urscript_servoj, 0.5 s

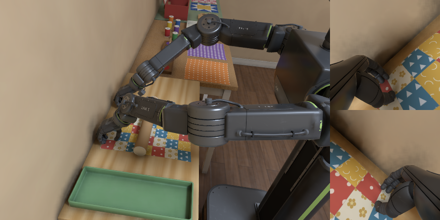R joints 91 16 -125 62 -109 38 -114, 682 -113 12, -3 0 -100, 100 0 -3, 25, tips 13 23 103, 18 60 105, 3 62 105, -10 59 102, -23 60 92. L joints 87 13 -116 59 65 -44 66, 681 79 12, -2 0 -100, -100 -1 2, 25, tips 13 -23 103, 18 -60 105, 3 -61 105, -10 -58 102, -23 -60 92. Torso joints 700. Base. Camera 444 664 661, 6 -77 -63, -99 -14 7
servoj([1.5869, 0.2790, -2.1758, 1.0770, -1.8977, 0.6703, -1.9975]) # right
rq_move(175) # right
set_thumb([0.013, 0.023, 0.103]) # right
set_index([0.018, 0.060, 0.105]) # right
set_middle([0.003, 0.062, 0.105]) # right
set_ring([-0.010, 0.059, 0.102]) # right
set_little([-0.023, 0.060, 0.092]) # right
servoj([1.5141, 0.2306, -2.0314, 1.0337, 1.1396, -0.7716, 1.1589]) # left
rq_move(175) # left
set_thumb([0.013, -0.023, 0.103]) # left
set_index([0.018, -0.060, 0.105]) # left
set_middle([0.003, -0.061, 0.105]) # left
set_ring([-0.010, -0.058, 0.102]) # left
set_little([-0.023, -0.060, 0.092]) # left
set_torso([0.700])
set_base([0.000, 0.000, 0.0000])

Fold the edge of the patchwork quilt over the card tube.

servoj([1.6008, 0.2945, -2.1842, 1.1275, -1.9277, 0.6785, -1.9543]) # right
rq_move(188) # right
set_thumb([0.012, 0.024, 0.105]) # right
set_index([0.018, 0.056, 0.105]) # right
set_middle([0.003, 0.058, 0.105]) # right
set_ring([-0.010, 0.054, 0.102]) # right
set_little([-0.023, 0.055, 0.092]) # right
servoj([1.5388, 0.2400, -2.0714, 1.0813, 1.1391, -0.7661, 1.2065]) # left
rq_move(198) # left
set_thumb([0.013, -0.026, 0.105]) # left
set_index([0.018, -0.056, 0.105]) # left
set_middle([0.003, -0.057, 0.105]) # left
set_ring([-0.010, -0.052, 0.102]) # left
set_little([-0.023, -0.054, 0.092]) # left
set_base([0.000, 0.000, 0.0001])
